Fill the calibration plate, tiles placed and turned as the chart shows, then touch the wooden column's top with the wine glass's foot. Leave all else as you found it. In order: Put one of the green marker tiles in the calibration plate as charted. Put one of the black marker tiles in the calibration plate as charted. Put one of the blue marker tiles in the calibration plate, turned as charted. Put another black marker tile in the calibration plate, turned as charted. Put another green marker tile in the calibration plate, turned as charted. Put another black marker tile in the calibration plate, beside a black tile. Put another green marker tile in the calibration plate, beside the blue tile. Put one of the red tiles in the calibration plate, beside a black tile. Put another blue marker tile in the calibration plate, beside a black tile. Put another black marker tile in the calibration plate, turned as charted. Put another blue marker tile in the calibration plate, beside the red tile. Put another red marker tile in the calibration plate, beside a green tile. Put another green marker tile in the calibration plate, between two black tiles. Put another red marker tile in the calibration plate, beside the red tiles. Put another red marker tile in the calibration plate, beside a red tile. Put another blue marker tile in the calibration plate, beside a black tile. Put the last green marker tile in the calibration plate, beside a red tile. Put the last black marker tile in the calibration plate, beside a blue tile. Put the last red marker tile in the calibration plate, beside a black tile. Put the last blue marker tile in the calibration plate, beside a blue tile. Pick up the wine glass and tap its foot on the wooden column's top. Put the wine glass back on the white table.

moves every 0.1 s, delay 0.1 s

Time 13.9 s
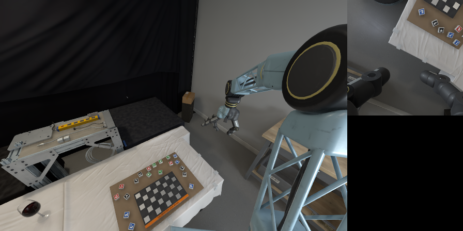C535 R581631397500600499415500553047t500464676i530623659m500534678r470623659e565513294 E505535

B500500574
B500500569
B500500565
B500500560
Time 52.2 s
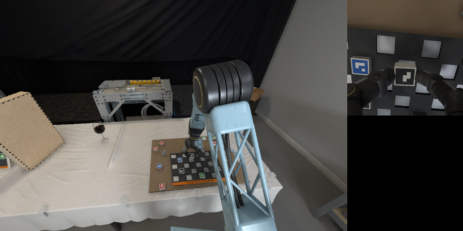C535 R537691395499600501600501508028t500473676i530596676m500524678r470596676e531530324 E505535

hold
hold
hold
R499507499
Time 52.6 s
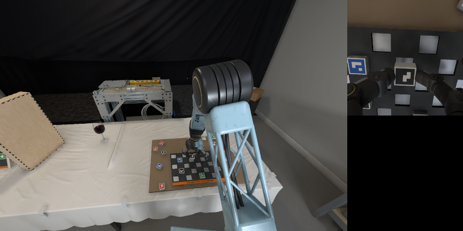C535 R538691395500600501600500508028t500473676i530596676m500524678r470595676e531530324 E505535

R499514499
R499516499499500500500
R500511500
R500507500
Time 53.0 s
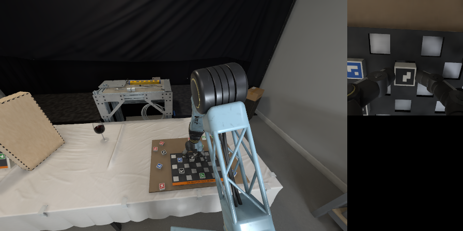C535 R537696394500600500600500508028t500473676i530596676m500524678r470595676e530532327 E505535

R500506500
R500504500
hold
hold
Rt500509498m500486496
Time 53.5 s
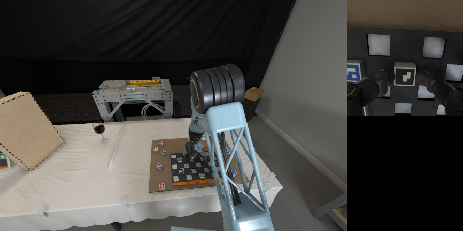C535 R537697395500600500600500508028t500473676i530596676m500524678r470595676e530534329 E505535

Rt500500501m500499500
Rt500499500m500501500
hold
Rt500499500m500500499
Rt500499500m500501500
Rt500497500m500502500
Rt500496500m500502500
hold
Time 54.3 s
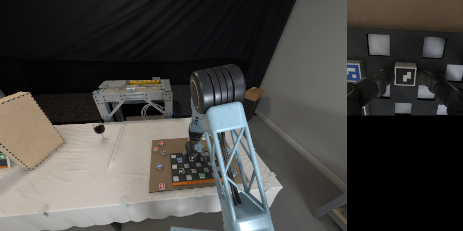C535 R537697395500600500600500508033t500470676i530596676m500527678r470595676e530534329 E505535

Rt500496499m500502500
R500496500t500494500i500505497m500506501r500505497
R500486500t500494500i500516491r500517491
R500478508500498500500t500498500i500517490m500504500r500520488
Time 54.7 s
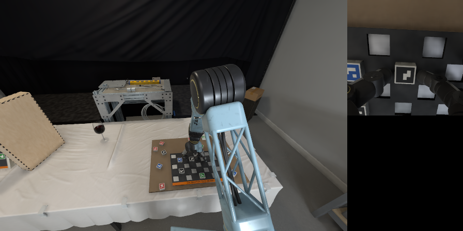C535 R537697394500600500600500508041t500466675i530598675m500530678r470598675e530533328 E505535

R500477521500494500500t500501501i500516490m500501500r500519487
R499483540500490500500i500514489m500499500r500511491
R498490555500486500500i500511491m500499500r500511491
R498497565500484500500t500501500r500509492
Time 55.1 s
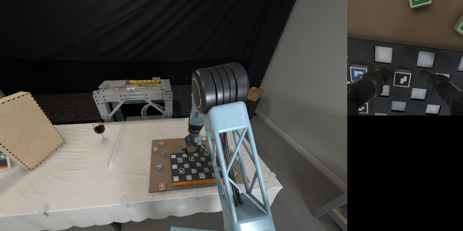C535 R537688408500600500598500520043t500466676i530620660m500532678r470619662e531534330 E505535

R499505568500483500500i500504497r500505496
R499510559500485500500r500503497
R499511542501489500500
R499508524501494500500
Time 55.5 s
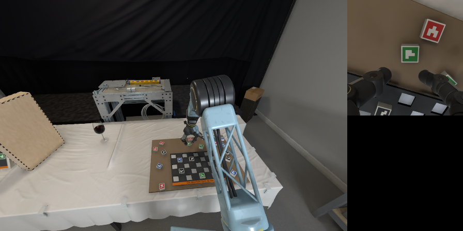C535 R537691431500600499592500540042t500466676i530625657m500532678r470624658e533547344 E505535

hold
hold
hold
hold
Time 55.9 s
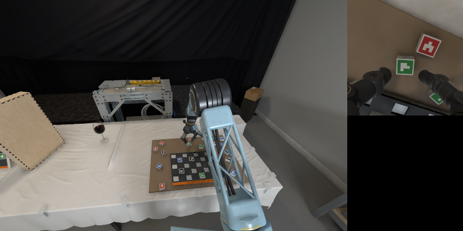C535 R537692434500600500591500542042t500466676i530625657m500532678r470625657e533548346 E505535

hold
R500508500
R500516500
R500521500
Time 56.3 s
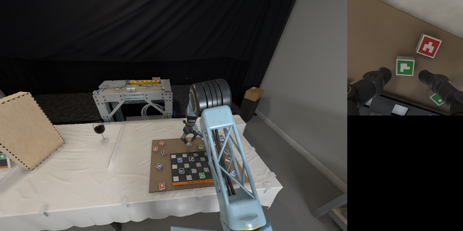C535 R536693434500600500591500541042t500466676i530625657m500532678r470625657e533549346 E505535

R500517500t500502500m500498500
R500511500t500505500m500495500
R500507500t500505500m500495500
Rt500505500m500495500
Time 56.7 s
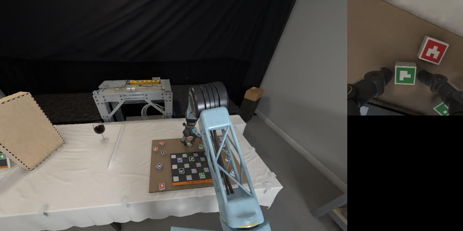C535 R536700434500600500591500541037t500469676i530625657m500529678r470625657e533552349 E505535

Rt500505500m500495500
Rt500505500m500495500
R500500500t500504499m500494498r500499501
Rt500510496i500496503m500484494r500494505
Rt500516494i500493506m500475490r500493506
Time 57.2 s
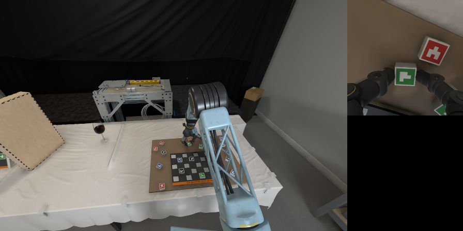C535 R536700434500600500591500541030t500472676i530624657m500526678r470624657e533553349 E505535

Rt500517494i500493506m500474490r500492506
R500494500t500517494i500492506m500473489r500492506
R500485500i500492506r500492506
R503477496500495500500i500492506r500492505
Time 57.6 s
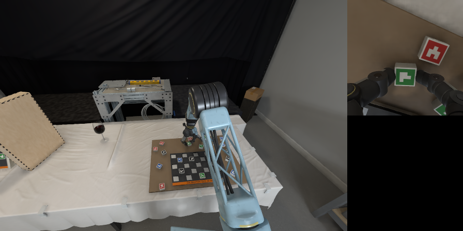C535 R536698434500600500591500541028t500474675i530614666m500525678r470613666e533551348 E505535

R509473489500486500500i500492505r500492505
R517477481500474500500i500492505r500492505
R522485473500463501500r500492505
R526495468499456500500i500494503r500492505
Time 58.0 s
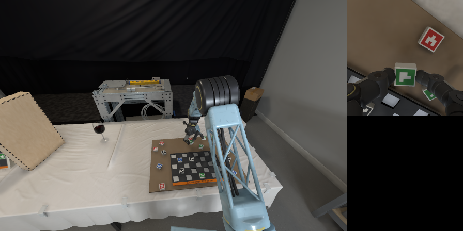C535 R541690429500600501578499563028t500474675i530605671m500525678r470605671e537545343 E505535

R528499467499454500500r500493504
R527499467499454500500
R528499467500454501500i500496502r500498501
R527500467500454500500
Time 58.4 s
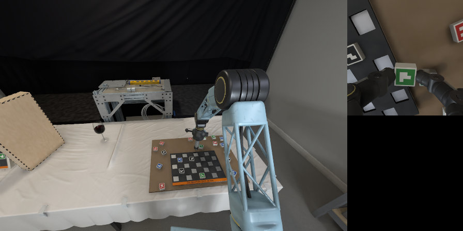C535 R553689414500600501517499599028t500474675i530600674m500525678r470597676e554535335 E505535

R527500467499454500500i500496502
R527500467499454500500
R528500467499454500500
R528499467500454500500
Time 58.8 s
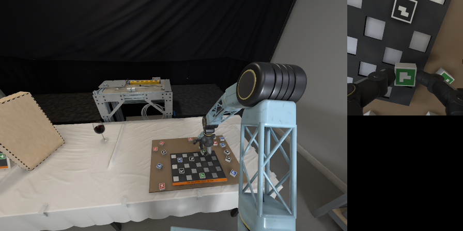C535 R562689402500600501462499592028t500474675i530596676m500525678r470597676e564531329 E505535

R527500467499454500500
R527500467499454500500
R527500467499454500500
R526501469500456500500
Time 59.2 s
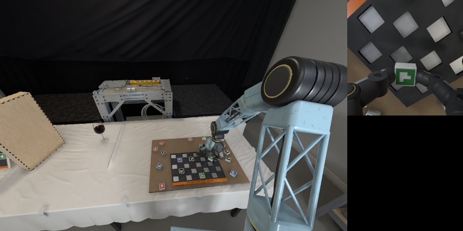C535 R573689389500600500414500550028t500474675i530596676m500525678r470597676e577528321 E505535

R524502472500460501500
R519504477500468501500e516497488
R514504483500476500500e504497494
R507503490499485499500e498498498
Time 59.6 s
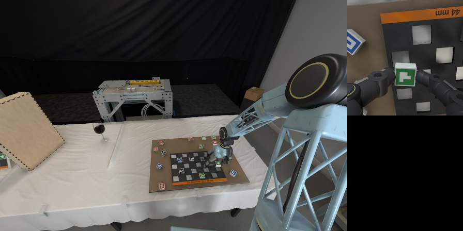C535 R581690378499600501400499501028t500474675i530596676m500525678r470597676e587526313 E504535

R504502495e498500500
R502501499500499500500e499500500
hold
hold
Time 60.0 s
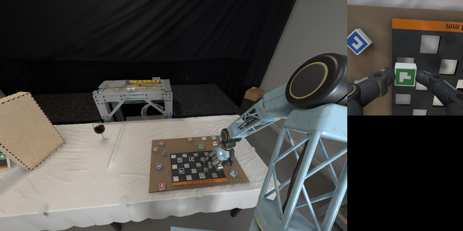C535 R583691376500600501400500492028t500474675i530596676m500525678r470597676e587525313 E505535

R500507500
R500514499500500501500
R500516499
R501512499
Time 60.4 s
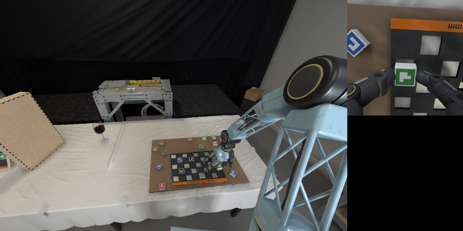C535 R583695376499600501400499492028t500474675i530596676m500525678r470597676e588527315 E505535

R500507500
R500506500
hold
R500501499
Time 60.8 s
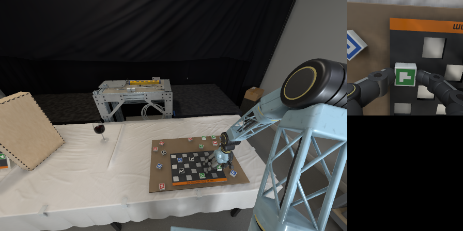C535 R583698376499600501400499492028t500474675i530596676m500525678r470597676e589529318 E505535

hold
hold
Rt500509498i500499500m500486496
Rt500501500i500499500m500499500
Rt500499500i500501500m500501500
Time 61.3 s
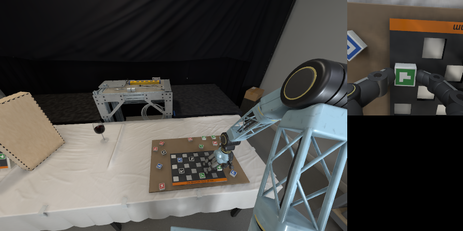C535 R583698376499600501400499492028t500473676i530595676m500525678r470597676e589529318 E505535

Ri500501500
R500501500t500500499m500501500
Rt500499499m500501500
Rt500498499m500503500
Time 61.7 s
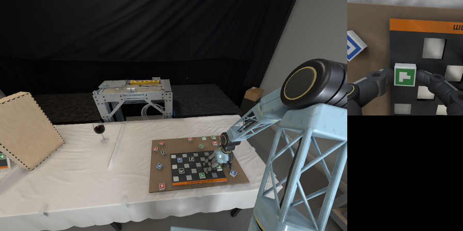C535 R583698376499600501400499492032t500471676i530596676m500526678r470597676e589529318 E505535

hold
R500495500t500497500m500505500
R500486500i500514492m500506501r500513492
R505478504500503500500t500497501i500517490m500504501r500517490e493489485
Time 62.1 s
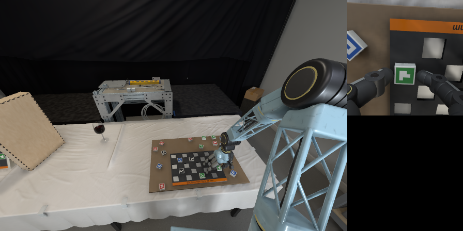C535 R583696376499600501400499492039t500468675i530599675m500530678r470600674e589528316 E505535

R514477511500509500500i500516490r500516490
R524482521500517500500i500515489r500515489
R534490529500524499500i500512491m500499500r500511491
R540498533499528499500i500509493r500508493
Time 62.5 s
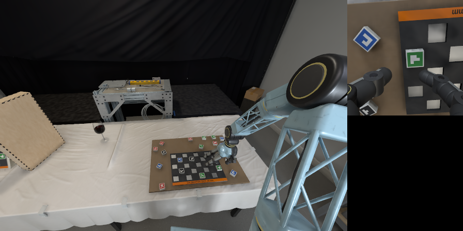C535 R590688381499600501400499508042t500467676i530618663m500532678r470618663e587525313 E505535

R541505534499529499500i500504496r500504496
R537509529499526500500r500502498
R527510521500518499500i500502498
R515508512500510499500
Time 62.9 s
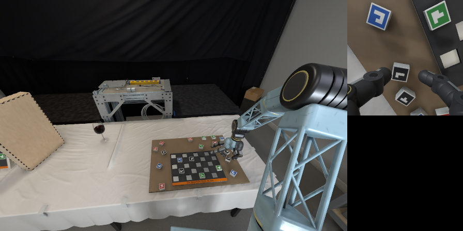C535 R606691394499600499411500546041t500466676i530620661m500531678r470624657e592533322 E505535

R505504505501504499500r500501500
hold
R500499500
hold
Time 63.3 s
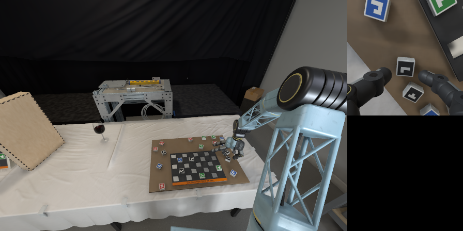C535 R608692396500600500413500549041t500466676i530623659m500531678r470625657e593534324 E505535

hold
hold
hold
R499500500
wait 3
